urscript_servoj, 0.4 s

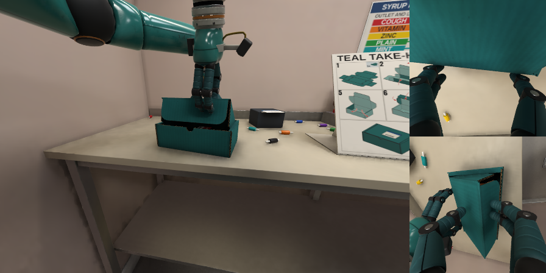R joints 127 17 -88 71 92 -74 -98, 531 155 136, 34 8 -94, -94 1 -34, 43, tips 0 -31 145, 12 30 147, -12 30 146. L joints 100 43 -66 50 -94 95 124, 644 214 65, -2 0 -100, -10 99 1, 119, tips 0 69 146, 12 -68 147, -12 -68 147. Torso joints 440. Base. Head 22 19. Camera 190 35 161, 88 35 -32, 37 -93 0
servoj([2.2165, 0.3002, -1.5369, 1.2368, 1.6094, -1.2857, -1.7178]) # right
rq_move(168) # right
set_thumb([0.000, -0.031, 0.145]) # right
set_index([0.012, 0.030, 0.147]) # right
set_middle([-0.012, 0.030, 0.146]) # right
servoj([1.7398, 0.7479, -1.1550, 0.8715, -1.6342, 1.6507, 2.1645]) # left
rq_move(14) # left
set_thumb([0.000, 0.069, 0.146]) # left
set_index([0.012, -0.068, 0.147]) # left
set_middle([-0.012, -0.068, 0.147]) # left
set_torso([0.440])
set_base([0.000, 0.000, 0.0000])
set_head([0.3822, 0.3251])

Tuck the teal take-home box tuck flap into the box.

servoj([2.2053, 0.3022, -1.5791, 1.3184, 1.5178, -1.2382, -1.6171]) # right
rq_move(171) # right
set_index([0.012, 0.029, 0.147]) # right
set_middle([-0.012, 0.029, 0.146]) # right
servoj([1.7399, 0.7476, -1.1549, 0.8705, -1.6336, 1.6511, 2.1617]) # left
set_index([0.012, -0.068, 0.146]) # left
set_head([0.3792, 0.3251])
